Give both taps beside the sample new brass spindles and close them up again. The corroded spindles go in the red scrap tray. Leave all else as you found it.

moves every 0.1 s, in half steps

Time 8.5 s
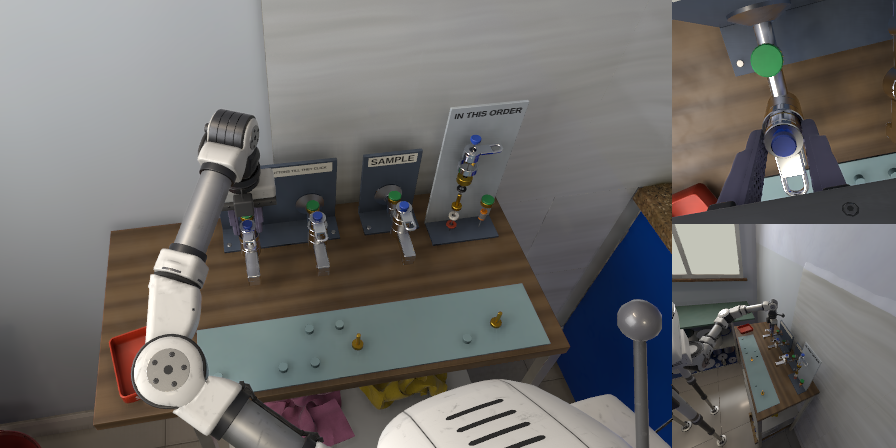C550 R465702416500600500598500519030e451675331

R500480500
R500468500
R499466496
R504476478
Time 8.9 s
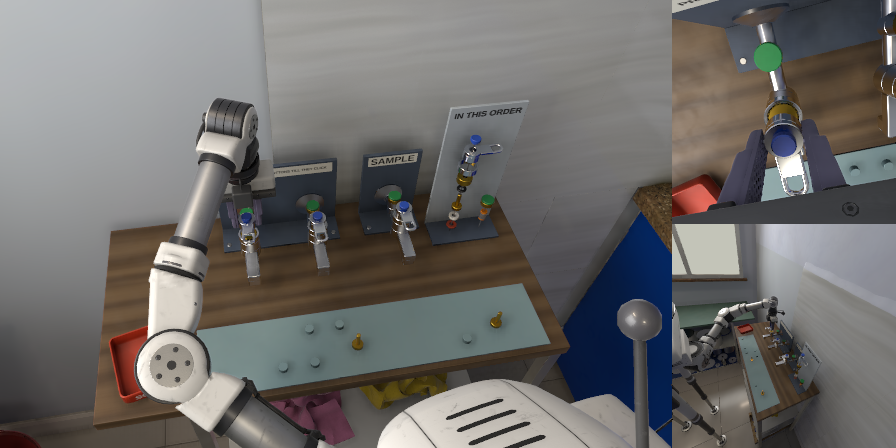C550 R465696416500600500598500519030e452672332

R507494456
R511514432
R512530417e465510418
R514540412e472494405
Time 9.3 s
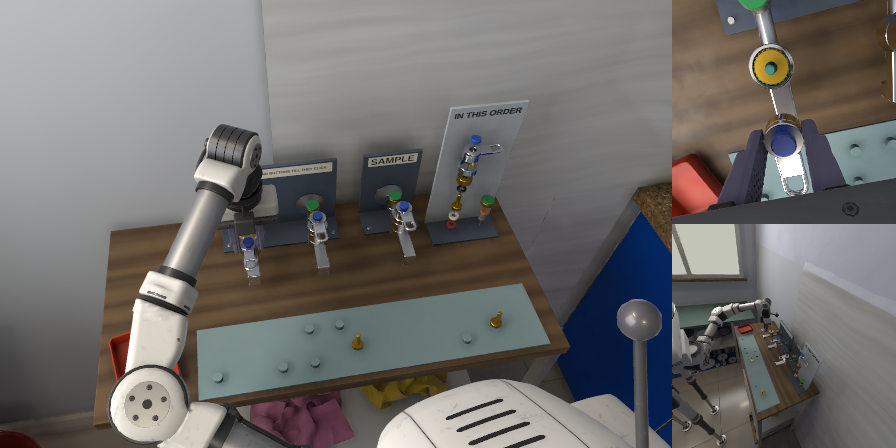C550 R467700401499600500598500519030e447673320

R516546412e478494405
R517554417
R515560422
R514564431
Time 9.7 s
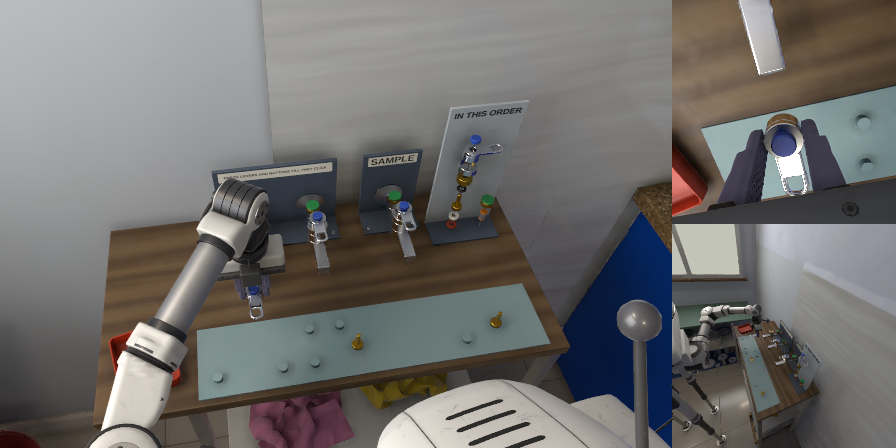C550 R470711385500600500598500519030e442675302

R511568440
R508564458
R506556477
R503540492
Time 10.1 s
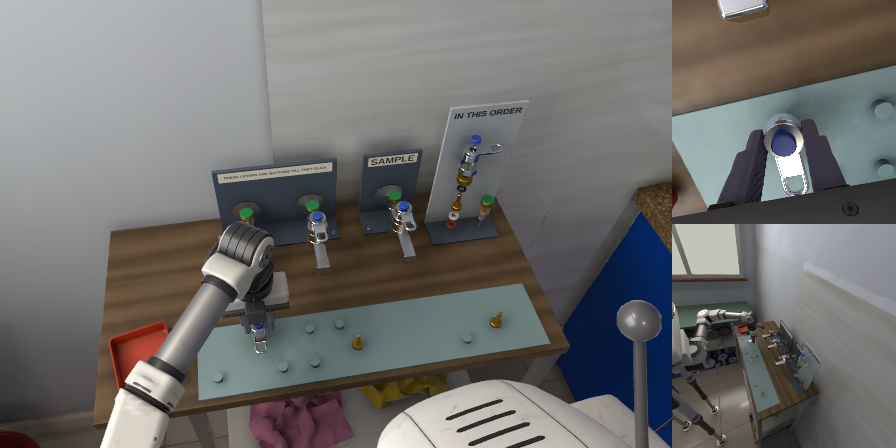C550 R471724377500600500598500519030e440682293

R501528498
R500520500
R500516500
hold
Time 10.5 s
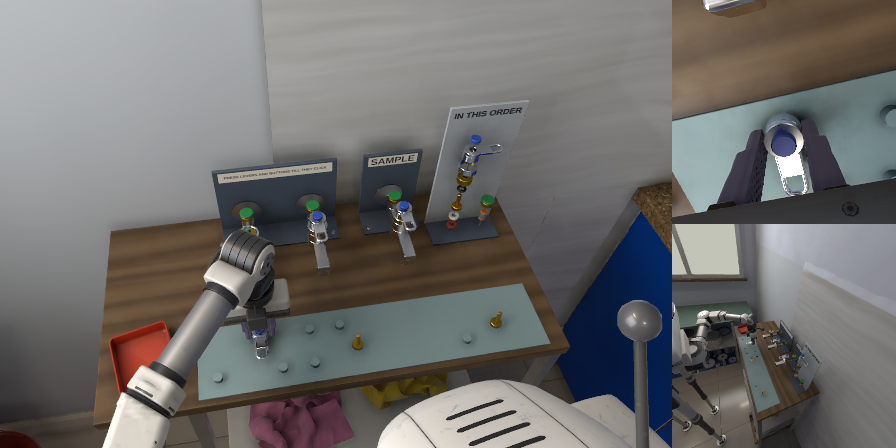C550 R471728377500600500598500519030e439685293

hold
R500504500500500500510
R500504500500500500509
hold
hold
